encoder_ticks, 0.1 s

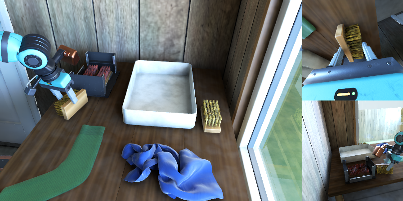R joints 21 -24 130 14 60 -59, 445 -94 58, 30 11 -95, -53 84 -7, 57. Base. Camera 264 -859 587, 48 65 -59, 81 -58 3
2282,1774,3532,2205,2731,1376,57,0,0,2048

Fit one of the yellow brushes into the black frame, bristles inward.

2281,1766,3485,2198,2784,1391,47,0,0,2048
